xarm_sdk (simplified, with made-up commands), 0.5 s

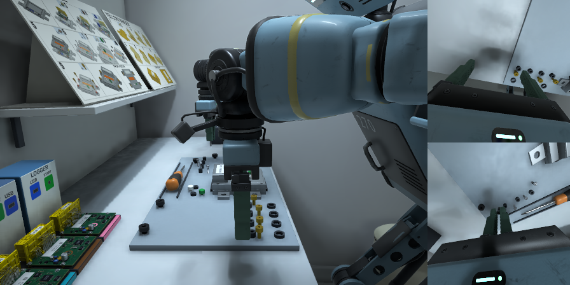R 538 -192 102, 1 -1 -100, 28 96 -1, 8. L 447 327 94, 0 0 -100, 1 -100 0, 101. Base. Camera 451 759 308, 8 -97 -23, -100 -7 -4
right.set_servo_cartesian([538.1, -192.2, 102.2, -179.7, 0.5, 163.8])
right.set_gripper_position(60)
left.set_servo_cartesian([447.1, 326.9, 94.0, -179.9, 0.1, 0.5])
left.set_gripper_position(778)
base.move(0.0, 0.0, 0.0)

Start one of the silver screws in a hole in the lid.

right.set_servo_cartesian([487.1, -96.1, 116.6, -179.8, -0.1, 215.0])
right.set_gripper_position(0)
left.set_servo_cartesian([447.2, 326.9, 92.9, -179.9, 0.1, 0.5])
base.move(-0.1, 0.1, 0.0)
